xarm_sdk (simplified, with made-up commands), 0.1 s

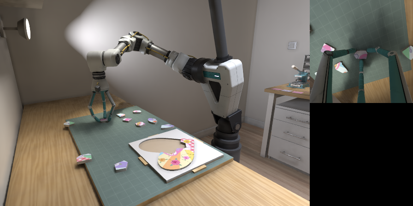R 632 -209 834, 0 0 -100, 68 -73 0, 43, tips 0 -28 200, 24 13 199, -24 14 199. Base. Camera 770 706 1169, -40 -87 -28, -90 43 -3
arm.set_servo_cartesian([632.0, -208.6, 834.5, -179.9, 0.3, 42.8])
arm.set_gripper_position(207)
arm.move_thumb(0.0, -28.0, 199.6)
arm.move_index(24.3, 13.5, 199.4)
arm.move_middle(-23.8, 13.6, 199.3)
base.move(0.0, 0.0, 0.0)

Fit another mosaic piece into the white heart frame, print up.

arm.set_servo_cartesian([632.1, -208.4, 829.4, -179.9, 0.3, 42.8])
arm.set_gripper_position(205)
arm.move_thumb(0.0, -28.1, 199.6)
arm.move_index(24.6, 13.7, 199.3)
arm.move_middle(-24.0, 13.6, 199.3)
